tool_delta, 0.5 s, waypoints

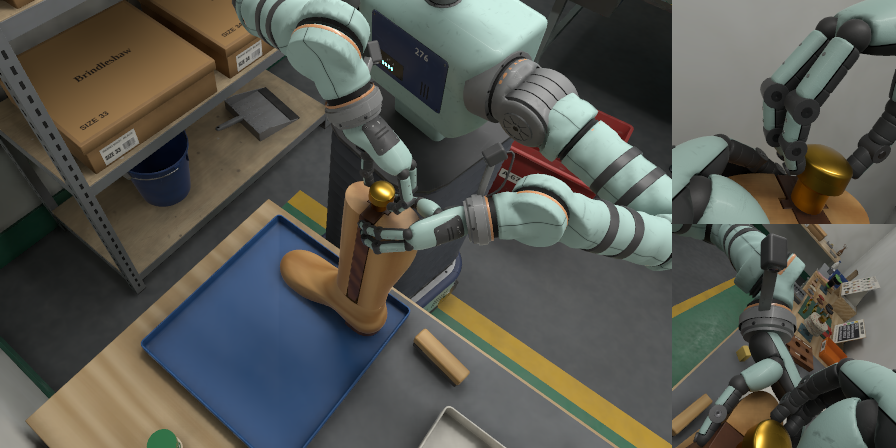R 90 535 403, 0 100 0, 72 0 -70, 33, tips 12 17 105, 18 62 105, 3 63 105. L 93 585 400, -71 40 58, 63 -1 78, 50, tips 12 -8 105, 18 -70 105, 3 -71 105. Camera 934, 5 84 55, 100 -6 0

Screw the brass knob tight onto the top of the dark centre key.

R500500501500500550478t502525493i499485497m501492498 L500500501500500500486t501462489i500525495m500516496
